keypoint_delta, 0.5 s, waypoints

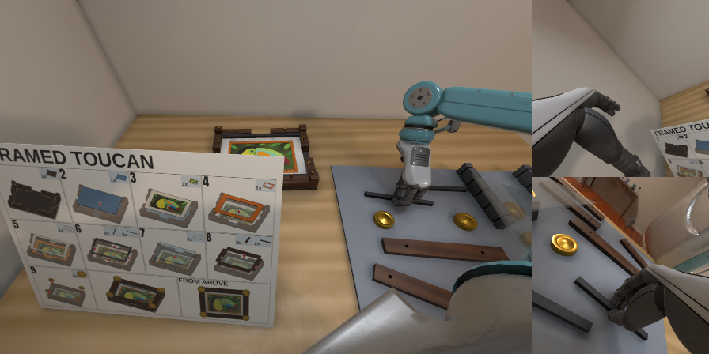R 327 435 315, 0 100 0, -21 0 -98, 6, tips 15 37 124, 24 57 125, 6 58 125. L -297 -25 77, -15 95 27, 44 31 -84, 96, tips 15 12 123, 21 -106 124, 4 -106 125. Base. Head -28 49. Camera 457, 0 75 66, 100 0 0

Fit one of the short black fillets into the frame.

R485469510502500491501499503t501512496i498494498m499495498 L500500500
